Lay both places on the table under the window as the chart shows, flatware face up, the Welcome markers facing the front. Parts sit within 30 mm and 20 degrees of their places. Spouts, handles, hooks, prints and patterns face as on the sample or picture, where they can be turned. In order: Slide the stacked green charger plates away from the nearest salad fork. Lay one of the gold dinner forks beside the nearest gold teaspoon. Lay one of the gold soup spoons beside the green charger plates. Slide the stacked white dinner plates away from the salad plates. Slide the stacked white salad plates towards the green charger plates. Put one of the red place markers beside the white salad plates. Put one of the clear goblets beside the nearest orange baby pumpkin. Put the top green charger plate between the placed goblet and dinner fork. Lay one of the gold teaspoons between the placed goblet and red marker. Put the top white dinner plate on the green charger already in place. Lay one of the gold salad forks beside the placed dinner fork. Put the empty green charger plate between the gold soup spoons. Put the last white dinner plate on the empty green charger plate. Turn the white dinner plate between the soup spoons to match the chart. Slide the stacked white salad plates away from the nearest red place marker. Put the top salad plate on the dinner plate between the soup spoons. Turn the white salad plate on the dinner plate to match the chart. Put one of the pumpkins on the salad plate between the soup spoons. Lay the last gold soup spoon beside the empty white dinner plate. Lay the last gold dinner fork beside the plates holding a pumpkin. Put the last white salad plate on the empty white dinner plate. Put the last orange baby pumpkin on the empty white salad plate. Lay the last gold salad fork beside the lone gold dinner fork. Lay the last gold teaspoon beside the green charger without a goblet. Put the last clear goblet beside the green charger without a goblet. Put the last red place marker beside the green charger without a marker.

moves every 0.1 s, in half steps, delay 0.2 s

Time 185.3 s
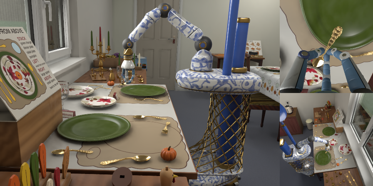C515 R475588674500600500581500442003t500486646i506504646m495504646e536473688

R453508548500462500500
R454508546499462502500
R454510546499462502500
R454512546502462501500
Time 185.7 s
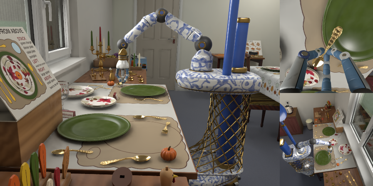C515 R465590685500600500595500469003t500486646i506504646m495504646e532482695

R454516546502464501500
R460536542502466501500
R467558535499472502500
R480566520499482502500
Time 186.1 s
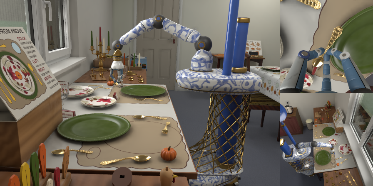C515 R456596694500600501600500494003t500486646i506504646m495504646e528493700

R491560509
R500544500
R498528499
R500512500
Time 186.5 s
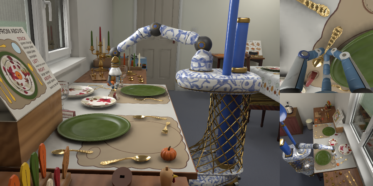C515 R454607696500600500600500499003t500486646i506504646m495504646e524504701

hold
hold
R500500500
Rt500506498i493496496m507495496
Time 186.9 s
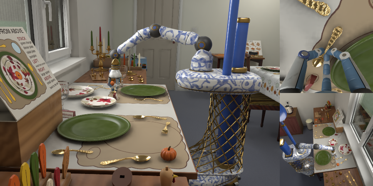C515 R454608696499600500600501499003t500486646i506504646m495504646e524504701

R503500500t500502499i498499499m502498499
R503498500501500498500t500499500i501500500m499500500
Ri501501500m499501500
R500496500t500499499i502501499m499501499
R502480501t500498499m498501499
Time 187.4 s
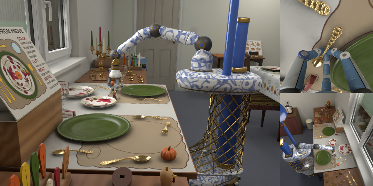C515 R454608696500600501600500499006t500485647i507505647m493505647e524504701

R501460498t500494500i506503500m494503500
R498434496499500502500t500492500i509505500m490505500
R493420493499500504500t500496501i508504501
R478434476500500517500t500500501m494503500
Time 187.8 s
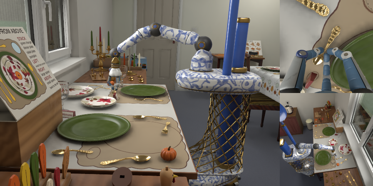C515 R454603696500600501600500499014t500480646i511507646m490507646e526499701

R460460456501500530500t500502500
R448486445501500536500
R445502446500500537500
R444514445500500537500
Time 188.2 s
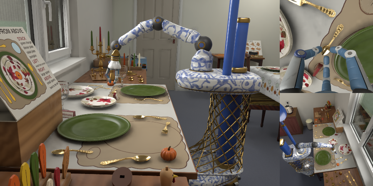C515 R448591690485599501599515499025t500479647i517510647m483510646e528490698

R445518446499500539500
R450518447500500537500
R453518452500500534500
R464516461500500527500
